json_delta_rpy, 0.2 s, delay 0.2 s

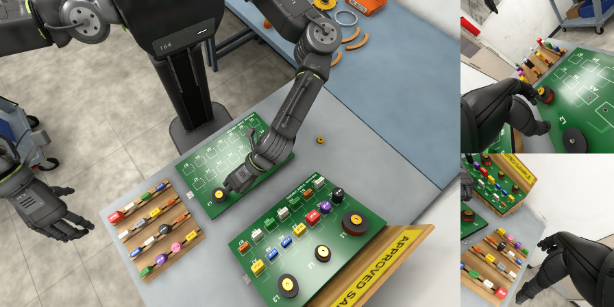R 455 -410 245, 0 0 -100, 99 14 0, 81, tips 13 -10 103, 18 89 104, 3 90 105, -11 90 102, -24 88 86. L 537 -59 72, 1 1 -100, -11 99 1, 39, tips 13 -14 104, 20 -65 105, 5 -65 105, -8 -34 55, -18 -33 50. Base. Camera 658 -136 702, -32 15 -94, 48 88 -2

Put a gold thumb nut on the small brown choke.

{"left": {"position": {"x": -0.3, "y": 40.7, "z": 0.3}, "rotation": {"roll": 0.1, "pitch": 0.0, "yaw": 7.7}}}
